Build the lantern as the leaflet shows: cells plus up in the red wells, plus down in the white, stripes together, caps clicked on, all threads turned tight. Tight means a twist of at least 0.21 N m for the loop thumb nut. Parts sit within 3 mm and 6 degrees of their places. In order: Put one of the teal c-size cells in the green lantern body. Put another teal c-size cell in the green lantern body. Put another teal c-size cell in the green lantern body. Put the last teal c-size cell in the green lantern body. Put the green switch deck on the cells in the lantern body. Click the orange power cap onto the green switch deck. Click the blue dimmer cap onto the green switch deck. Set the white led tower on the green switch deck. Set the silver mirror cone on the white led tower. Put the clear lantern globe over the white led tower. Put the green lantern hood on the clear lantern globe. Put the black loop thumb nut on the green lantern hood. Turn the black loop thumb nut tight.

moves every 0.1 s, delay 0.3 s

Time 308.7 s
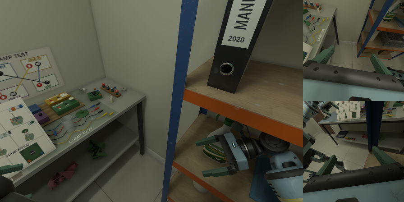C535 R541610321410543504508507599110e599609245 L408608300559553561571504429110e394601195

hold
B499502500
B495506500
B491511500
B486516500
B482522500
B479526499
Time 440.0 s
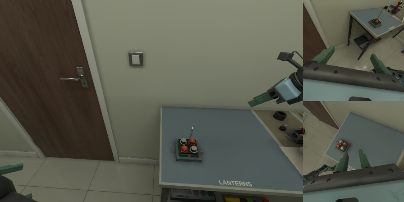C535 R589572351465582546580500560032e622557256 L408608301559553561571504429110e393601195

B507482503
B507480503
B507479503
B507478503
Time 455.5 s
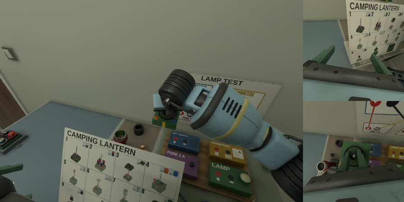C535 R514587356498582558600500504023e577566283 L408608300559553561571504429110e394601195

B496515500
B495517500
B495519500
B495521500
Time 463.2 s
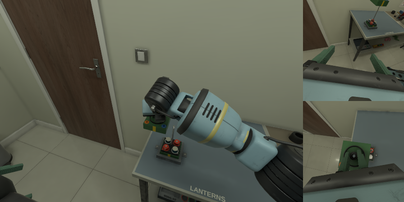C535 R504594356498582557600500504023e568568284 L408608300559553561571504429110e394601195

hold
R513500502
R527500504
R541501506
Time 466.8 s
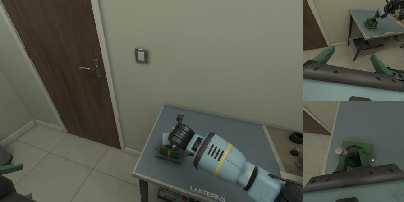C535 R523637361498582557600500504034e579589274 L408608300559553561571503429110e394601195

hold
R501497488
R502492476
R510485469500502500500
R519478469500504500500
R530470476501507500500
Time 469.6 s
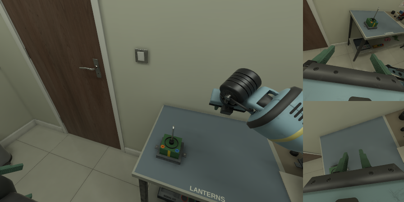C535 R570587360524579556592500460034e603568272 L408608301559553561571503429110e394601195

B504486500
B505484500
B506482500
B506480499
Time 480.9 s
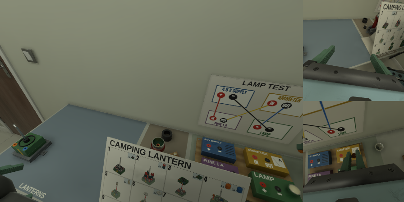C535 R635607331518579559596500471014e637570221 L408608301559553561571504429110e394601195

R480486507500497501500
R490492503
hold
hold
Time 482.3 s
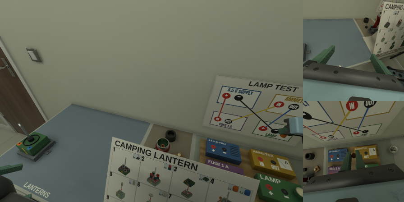C535 R618594336513579560598501478014e636567231 L408608300559553561571504429110e394601195

B496522512
B496525514
B496527515
B495528516
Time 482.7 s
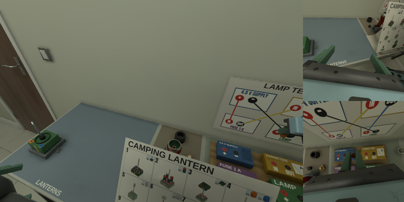C535 R618594336513579560598500478014e636567231 L408608300559553561571504429110e395601195

B495530517
B495532519
B495533520
R499500501 B494535520
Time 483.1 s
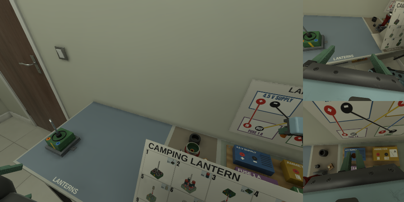C535 R617594336513579560598500478014e637567230 L408608300559553561571504429110e395600195

B494536520
B494537521
B493537522
B493538522
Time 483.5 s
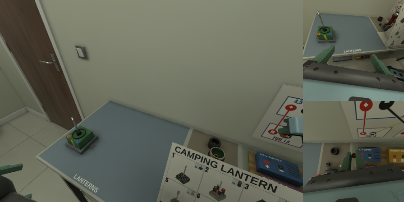C535 R617594336513579560598501478014e637567230 L408608300559553561571504429110e396600195

B494539522
B494539522
B493539523
B493540523
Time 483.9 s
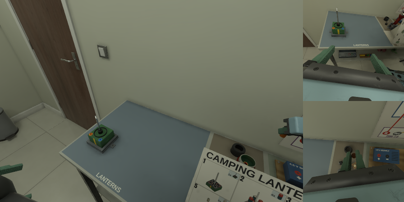C535 R617594336513579560598500478014e637567230 L408608300559553561571504429110e396601195

B493539523
B493538522
B494538522
B494538521
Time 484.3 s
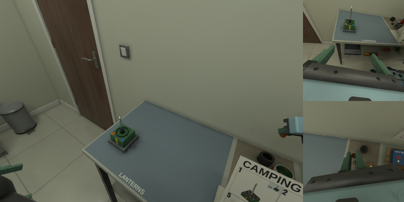C535 R617594336513579560598500478014e637567230 L408608300559553561571504429110e396601195

B494537521
B494535520
B494534520
B495533519
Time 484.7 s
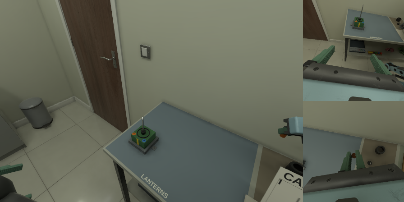C535 R617594336513579560598500478014e637567230 L408608300559553561571504429110e396600195

B495531518
B495529517
B495527516
B496526515
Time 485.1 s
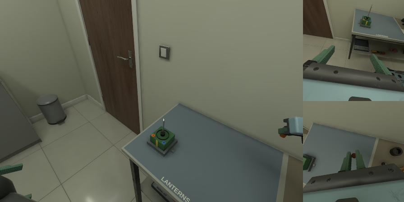C535 R617594336513579560598500478014e637567231 L408608300559553561571504429110e395601195

B496524513
B497521512
B497519511
B497517510
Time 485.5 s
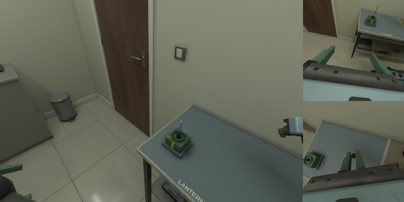C535 R617594336513579560598500478014e636567231 L408608300559553561571504429110e395601195

B498514508
B498512507
B499509505
B499506504
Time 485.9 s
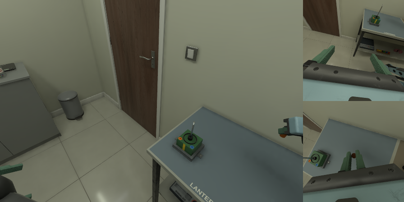C535 R617594336513579560598500478014e636567231 L408608300559553561571503429110e395601195

B499504502
hold
hold
hold
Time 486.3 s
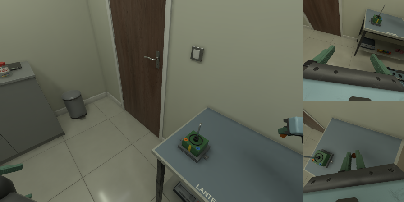C535 R618594336513579560598500478014e635567231 L408608300559553561571503429110e394601195

R499501501
R489505504500498500500
R477510507500497500500
R465516511500495500500
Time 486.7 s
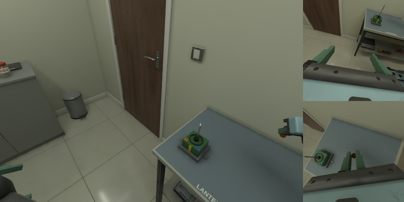C535 R617594336513579560598501478014e635567232 L408608300559553561571504429110e394601195

R456520514500494500500
R451523516500494500500
R449522517500493500500
R449523516500493500500
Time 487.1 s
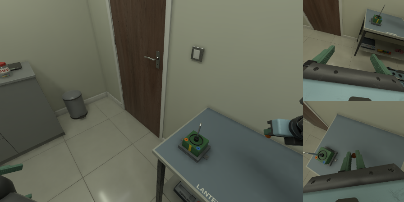C535 R606600340509579560599501484014e632570236 L408608300559553561571504429110e394601195

R450523516501493500500
R450523516501493500500e476512525
R450523516500493499500e474510525
R449522516500493500500
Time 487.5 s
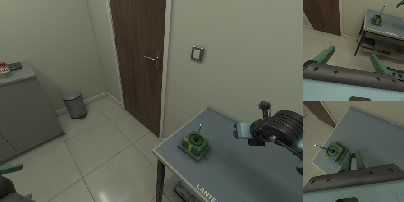C535 R583610347503579561600501494014e624577247 L408608300559553561571504429110e394601195

R450522516500493500500
R452522515500493500500
R456520513500493500500
R467515510500495500500
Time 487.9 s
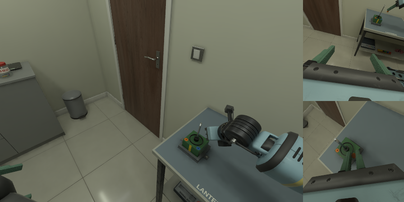C535 R561620354497579561600500505014e612582258 L408608300559553561571504429110e394600195

R478509507501497500500
R489504503
hold
hold
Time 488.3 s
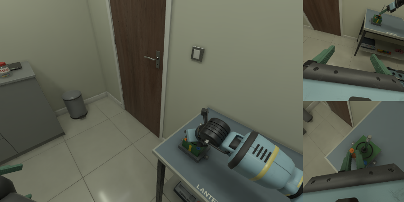C535 R544627359492579560599500513014e599586266 L408608300559553561571504429110e394600195

R500506509499500500500
R499512517
R498513514
R499512507
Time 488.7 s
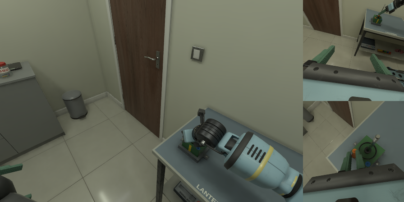C535 R542628360491579561599500514014e597587267 L408608300559553561571504429110e394600195

R500511502
R500510500
R500510500
R500512499
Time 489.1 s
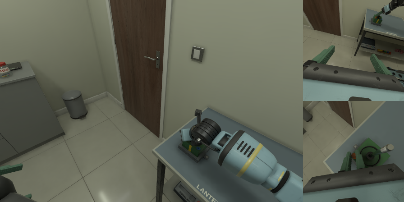C535 R542634365491579560599500514014e592588269 L408608300559553561571504429110e394600195

R500512499
R500511499
R500507499
R500503500
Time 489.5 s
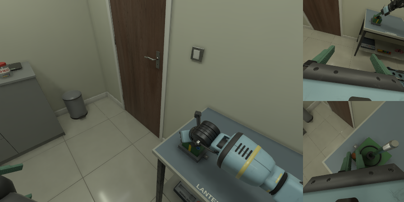C535 R542635366491578562599500514014e591589269 L408608301559553561571504429110e394601195

hold
R500502500
hold
hold
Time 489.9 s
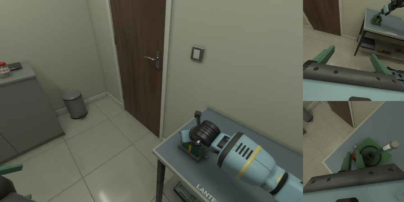C535 R542635365491579561599500514014e591589269 L408608300559553561571503429110e394600195

R500500500500500500500
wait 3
R500501500500500500510
hold
R500502499499500500500
hold
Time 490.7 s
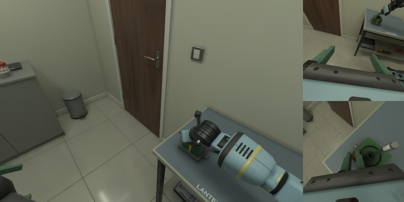C535 R542635365491579561599500514014e591589269 L408608300559553561571504429110e394600195

hold
hold
R501489495
R503478489500501500500
R515472482500503500500
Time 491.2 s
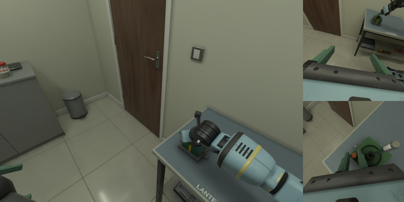C535 R542636365491579560599500514024e591589269 L408608300559553561571504429110e394600195

R528472475500506500500
R540471475500509500500
R546471478499511500500
R548470479499512501500
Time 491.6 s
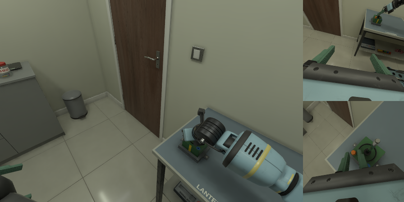C535 R545628360492579560599500512024e597587267 L408608300559553561571503429110e394600195

R548470479499512501500
R549471479499512500500
R549471478499512500500
R549470478499512500500e526481478
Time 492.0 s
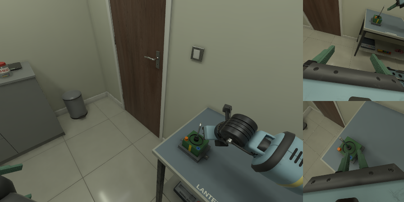C535 R563614350501579561600501497024e612583258 L408608300559553561571504429110e394600195

R549470479499512500500
R549470479499512500500
R547471478499511500500
R546472479499511500500
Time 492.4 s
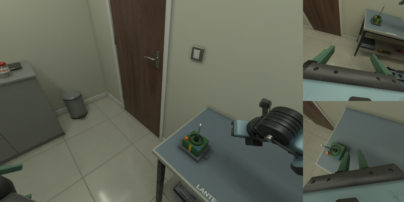C535 R585601341512580559598501479024e623576248 L408608300559553561571503429110e394600195

R543474481499511500500
R532480485500508500500
R521487490500505500500
R510494496
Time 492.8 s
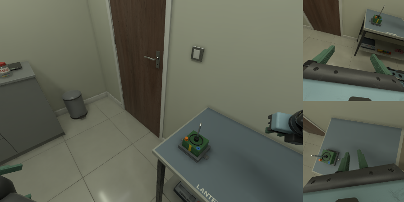C535 R606589331522581555593501462024e632569238 L408608300559553561571504429110e394600195

R503498499
hold
hold
hold
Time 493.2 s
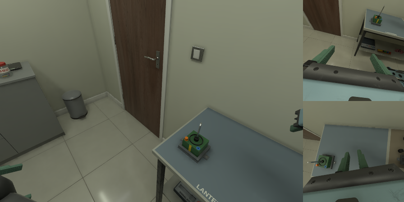C535 R616582327526581553589501455024e635565233 L408608300559553561571504429110e394600195

B500498499
B500495498
B500493496
B500491495
B500488494
B500486493
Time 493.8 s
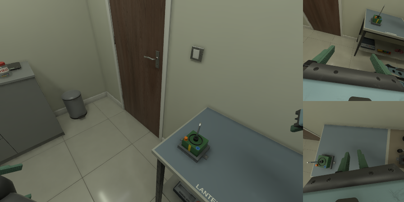C535 R616582327526581553589501455024e635565233 L408608300559553561571503429110e394600194

B500484492
B499481491
B499479490
B500478489
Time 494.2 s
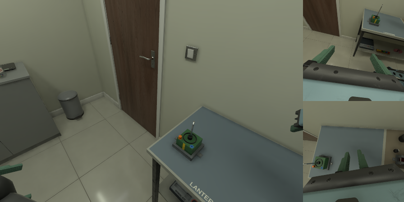C535 R616582327526581553589501455024e635565233 L408608300559553561570503429110e394600194

B500476488
B499474487
B499472486
B499470485
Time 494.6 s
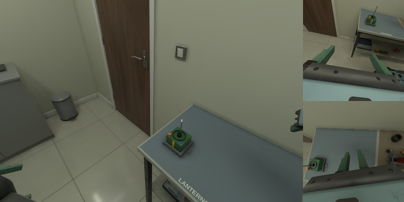C535 R616582327526581553589501455024e635565233 L408608300559553561571504429110e394600195

B499469484
B499468484
B500466483
B500465482
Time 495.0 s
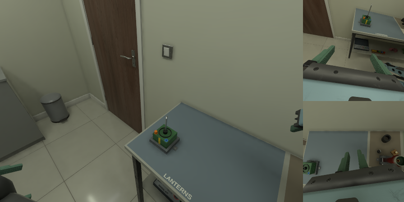C535 R616582327526581553589501455024e635565233 L408608300559553561571503429110e394600195

B499464482
B499463482
B499462481
B499461480
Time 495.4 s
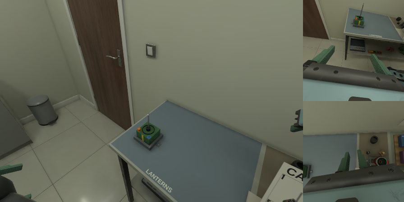C535 R616582327526581553589501455024e635565233 L408608300559553561570503429110e394600195

B499461480
B499461481
B499460480
B498460480
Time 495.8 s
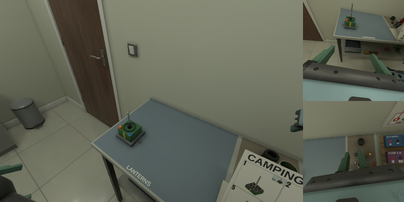C535 R616582327526581553589501455024e635565233 L408608300559553561571503429110e394600195

B498461480
B499461480
B499461481
B499461481
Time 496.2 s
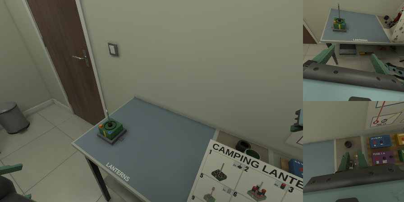C535 R616582327526581553589501455024e635565233 L408608300559553561571503429110e394600194

B499462481
B499463481
B499464482
B499465482
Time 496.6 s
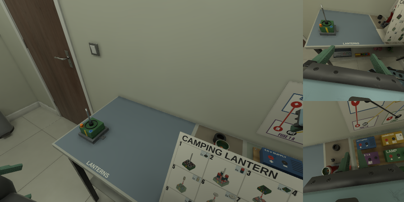C535 R616582327526581553589501455024e635565233 L408608300559553561571503429110e394600194

B499466483
B500467484
B500468484
B499470485
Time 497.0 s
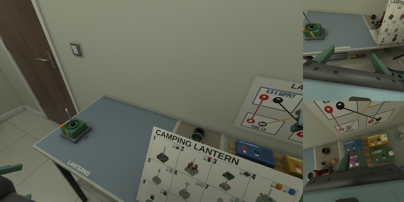C535 R616582327526581553589501455024e635565233 L408608300559553561571504429110e394600194

B499472486
B499474487
B500475487
B500477488
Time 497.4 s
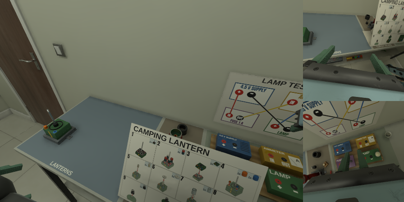C535 R616582327526581553589501455024e634565233 L408608300559553561571504429110e394600194

B500479490
B499481491
B499484492
B500486493
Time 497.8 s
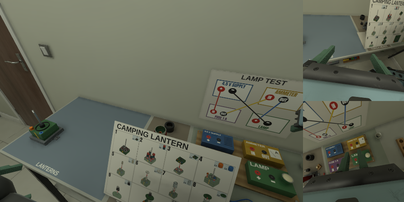C535 R616582327526581553589501455024e635565233 L408608300559553561571504429110e394600194

B500488494
B500490495
B500493496
B500495497
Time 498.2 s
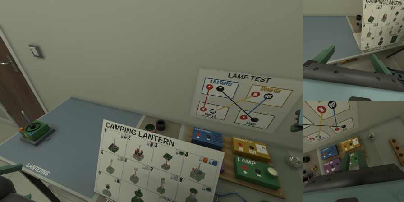C535 R616582327526581553589501455024e635565233 L408608300559553561571504429110e394600195

hold
hold
hold
R509507495500502500514
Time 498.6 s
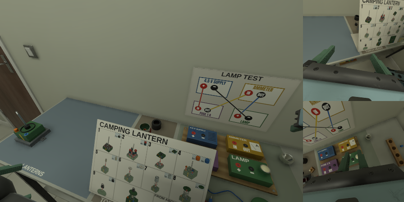C535 R616582327526581553589501455024e635565233 L408607300559553561571504429110e394600195

R520516490500505500500
R531524485500507500500
R539529481500509500500
R543532479500510500500
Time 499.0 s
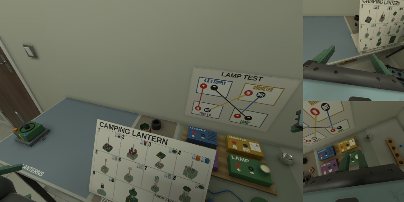C535 R618583326527581553589501454028e636565231 L408608300559553561571503429110e394600194

R543533478499511500500
R543534478499511500500
R543534478500510500500
R543533478500510500500
